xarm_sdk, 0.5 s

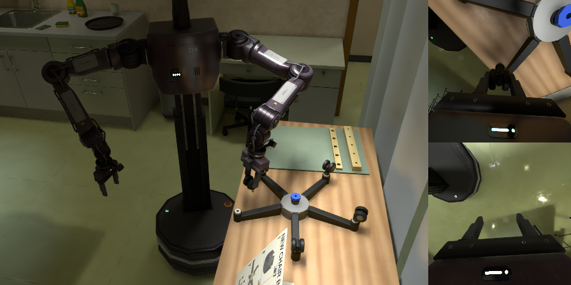R 286 -382 2, 0 0 -100, 86 -50 0, 75. L 498 208 136, 8 -13 -99, 88 47 1, 41. Base. Camera 1616 -29 1127, -81 7 -58, 12 99 -4
right.set_servo_cartesian([286.3, -381.6, 1.6, -179.9, 0.2, 59.7])
right.set_gripper_position(579)
left.set_servo_cartesian([497.6, 207.6, 135.5, 179.6, 8.9, 118.2])
left.set_gripper_position(315)
base.move(0.0, 0.0, 0.0)

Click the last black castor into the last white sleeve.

right.set_servo_cartesian([286.4, -382.0, 1.5, -179.9, 0.1, 59.7])
left.set_servo_cartesian([549.8, 126.3, 123.3, 179.3, 9.0, 98.3])
left.set_gripper_position(11)
base.move(0.1, -0.1, 0.0)
